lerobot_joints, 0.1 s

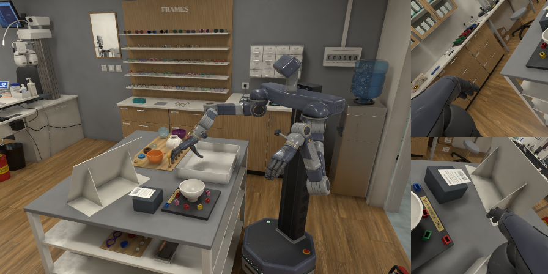R joints 34 87 -86 83 51 -79 73, 619 -173 994, 2 4 -100, 93 -36 1, 96, tips 15 -36 107, 21 129 108, 3 129 109, -12 130 106, -30 122 87. L joints 52 40 -33 135 28 -113 18, 416 289 1064, 22 3 -98, -96 -17 -22, 96, tips 15 12 123, 21 -106 124, 4 -106 125, -13 -107 122, -28 -104 102. Torso joints 581. Base. Camera 1243 1047 1688, -48 -79 -38, -85 53 -2
{"right_j1.pos": 33.8, "right_j2.pos": 86.6, "right_j3.pos": -86.2, "right_j4.pos": 82.8, "right_j5.pos": 51.4, "right_j6.pos": -78.6, "right_j7.pos": 73.4, "right_grip.pos": 100, "right_thumb_x.pos": 15.2, "right_thumb_y.pos": -35.6, "right_thumb_z.pos": 106.7, "right_index_x.pos": 21.3, "right_index_y.pos": 128.9, "right_index_z.pos": 108.0, "right_middle_x.pos": 3.5, "right_middle_y.pos": 129.4, "right_middle_z.pos": 109.3, "right_ring_x.pos": -12.3, "right_ring_y.pos": 129.9, "right_ring_z.pos": 105.6, "right_little_x.pos": -29.8, "right_little_y.pos": 121.7, "right_little_z.pos": 87.4, "left_j1.pos": 52.3, "left_j2.pos": 40.2, "left_j3.pos": -33.0, "left_j4.pos": 134.8, "left_j5.pos": 27.9, "left_j6.pos": -113.2, "left_j7.pos": 18.4, "left_grip.pos": 100, "left_thumb_x.pos": 15.0, "left_thumb_y.pos": 12.0, "left_thumb_z.pos": 123.1, "left_index_x.pos": 21.1, "left_index_y.pos": -105.7, "left_index_z.pos": 124.2, "left_middle_x.pos": 4.0, "left_middle_y.pos": -106.2, "left_middle_z.pos": 125.3, "left_ring_x.pos": -12.5, "left_ring_y.pos": -106.9, "left_ring_z.pos": 121.5, "left_little_x.pos": -28.2, "left_little_y.pos": -104.4, "left_little_z.pos": 102.2, "t1.pos": 581.0, "forward.pos": 0.0, "left.pos": 0.0, "turn_left.pos": 0.0}

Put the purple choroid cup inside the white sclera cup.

{"right_j1.pos": 42.6, "right_j2.pos": 87.4, "right_j3.pos": -85.9, "right_j4.pos": 88.6, "right_j5.pos": 53.1, "right_j6.pos": -78.5, "right_j7.pos": 71.1, "right_grip.pos": 100, "right_thumb_x.pos": 15.1, "right_thumb_y.pos": -35.7, "right_thumb_z.pos": 106.6, "right_index_x.pos": 21.3, "right_index_y.pos": 128.6, "right_index_z.pos": 107.6, "right_middle_x.pos": 3.5, "right_middle_y.pos": 129.2, "right_middle_z.pos": 109.7, "right_ring_x.pos": -12.2, "right_ring_y.pos": 130.1, "right_ring_z.pos": 105.5, "right_little_x.pos": -30.7, "right_little_y.pos": 123.9, "right_little_z.pos": 84.2, "left_j1.pos": 51.9, "left_j2.pos": 40.9, "left_j3.pos": -32.5, "left_j4.pos": 134.7, "left_j5.pos": 28.4, "left_j6.pos": -113.8, "left_j7.pos": 18.8, "left_grip.pos": 100, "left_thumb_x.pos": 15.0, "left_thumb_y.pos": 12.0, "left_thumb_z.pos": 123.1, "left_index_x.pos": 21.1, "left_index_y.pos": -105.7, "left_index_z.pos": 124.2, "left_middle_x.pos": 4.0, "left_middle_y.pos": -106.2, "left_middle_z.pos": 125.3, "left_ring_x.pos": -12.6, "left_ring_y.pos": -106.9, "left_ring_z.pos": 121.5, "left_little_x.pos": -28.2, "left_little_y.pos": -104.4, "left_little_z.pos": 102.2, "t1.pos": 578.1, "forward.pos": -0.2, "left.pos": -0.1, "turn_left.pos": 0.0}
